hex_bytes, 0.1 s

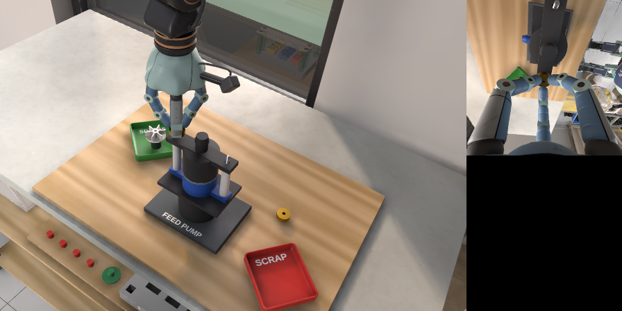R -53 477 541, 0 100 1, -81 1 -59, 14, tips 0 -14 145, 13 8 145, -14 6 145. Camera 689, 6 71 70, 100 -9 0

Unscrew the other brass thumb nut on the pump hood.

800800800800800800C9D8007E280A81A80A80C7E681880C
